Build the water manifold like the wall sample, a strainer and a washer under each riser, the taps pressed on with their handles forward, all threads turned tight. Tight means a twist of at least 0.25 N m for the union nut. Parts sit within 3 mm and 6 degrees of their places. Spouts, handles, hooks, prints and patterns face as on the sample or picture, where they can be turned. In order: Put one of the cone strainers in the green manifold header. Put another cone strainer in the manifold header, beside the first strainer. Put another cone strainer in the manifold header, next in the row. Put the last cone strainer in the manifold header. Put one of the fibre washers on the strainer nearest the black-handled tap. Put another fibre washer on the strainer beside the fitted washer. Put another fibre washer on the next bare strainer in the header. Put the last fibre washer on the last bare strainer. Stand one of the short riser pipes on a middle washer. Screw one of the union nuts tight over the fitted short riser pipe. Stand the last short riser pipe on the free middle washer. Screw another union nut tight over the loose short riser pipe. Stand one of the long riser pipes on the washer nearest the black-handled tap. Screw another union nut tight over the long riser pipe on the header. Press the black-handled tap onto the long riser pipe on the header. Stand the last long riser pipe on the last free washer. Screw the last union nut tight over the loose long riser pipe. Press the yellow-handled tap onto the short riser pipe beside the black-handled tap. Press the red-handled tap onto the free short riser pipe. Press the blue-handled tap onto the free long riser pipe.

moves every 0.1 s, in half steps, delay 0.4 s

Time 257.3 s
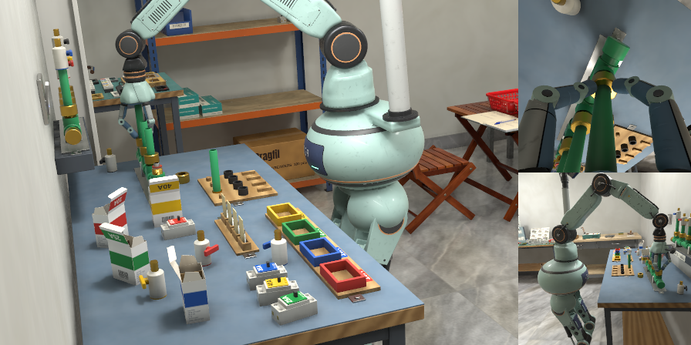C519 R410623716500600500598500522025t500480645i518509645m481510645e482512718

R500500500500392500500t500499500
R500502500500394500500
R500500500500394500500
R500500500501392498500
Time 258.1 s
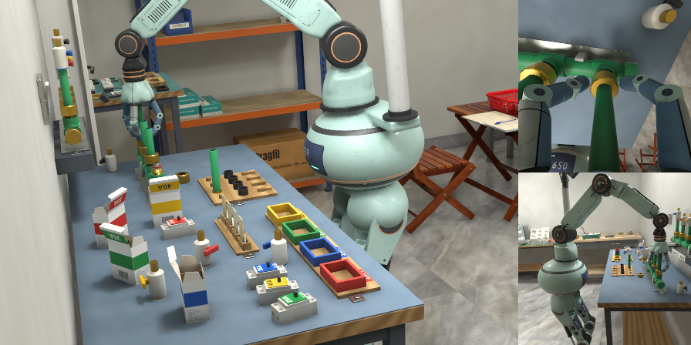C519 R410622716500600500501500600043t500470647i526515646m474515646e482512718

R500500500500392500500
R500500500500394500500
R500500500500396500500
R500500500501394498500
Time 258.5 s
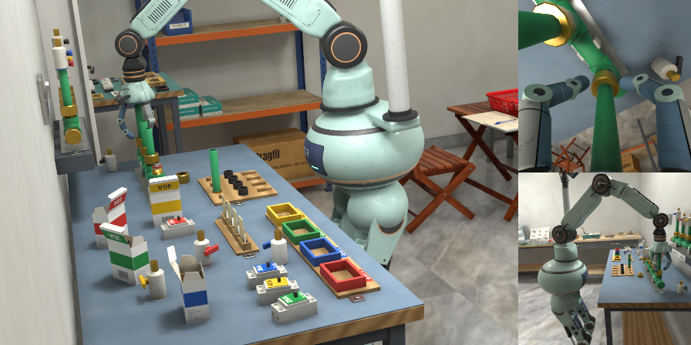C519 R410622716500600500428500569043t500470647i526515646m474515646e482512718

R500500500502390499500
R500502500500394500500
R500500500500392500500
R499500502500392500500
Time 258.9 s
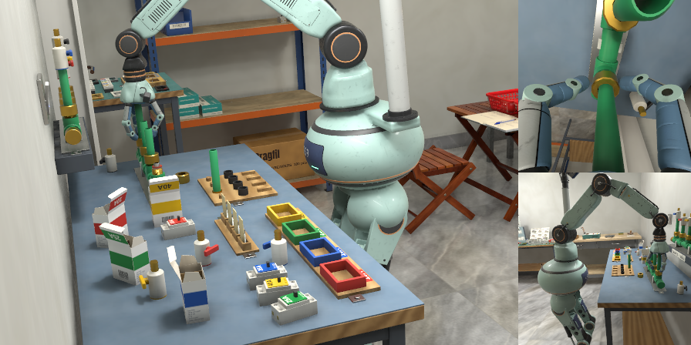C519 R410622716500600500400500494043t500470647i526515646m474515646e482511718

R500500500500394500500
R500500500500392500500
R500500500502394501500
R500500500502394501500
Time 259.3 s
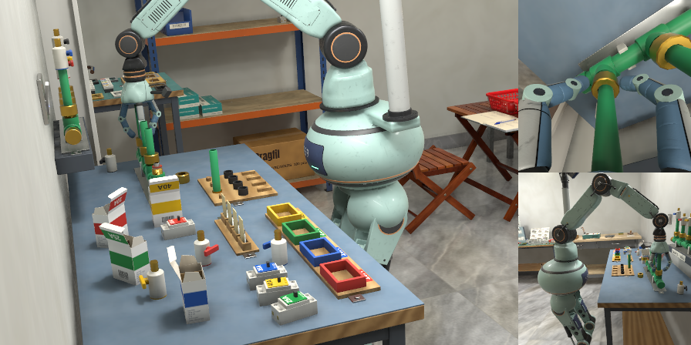C519 R410623716500600500436500424043t500470647i526515646m474515646e482512718

R500500500501394498500
R500500500501394498500
R500500500500392500500
R500500500500396500500
